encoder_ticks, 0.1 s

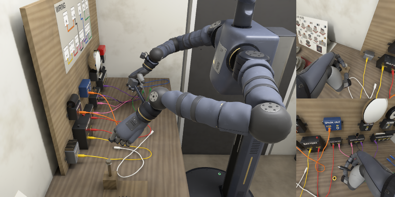R joints 55 45 -69 122 37 -77 112, 503 -90 176, 6 53 -84, 88 -43 -21, 1, tips 17 35 106, 19 56 108, 6 45 63, -10 43 56, -22 42 51. L joints 92 81 -101 121 54 -56 110, 521 339 230, 26 -47 -85, -69 -70 17, 10, tips 17 -29 106, 17 -65 108, 7 -43 74, -10 -40 66, -21 -39 59. Torso joints 753. Base. Camera 417 1005 781, 1 -86 -51, -100 -2 1
2672,2559,1265,3441,2465,1168,3321,1,17,35,106,19,56,108,6,45,63,-10,43,56,-22,42,51,3090,2970,899,3423,2658,1406,3302,10,17,-29,106,17,-65,108,7,-43,74,-10,-40,66,-21,-39,59,753,0,0,2048

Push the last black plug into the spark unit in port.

2696,2513,1264,3409,2457,1093,3410,0,17,40,104,20,50,105,6,45,63,-11,43,55,-21,42,51,3089,2970,899,3423,2657,1408,3302,11,17,-29,106,17,-65,108,7,-43,74,-10,-40,65,-21,-39,59,754,0,0,2048
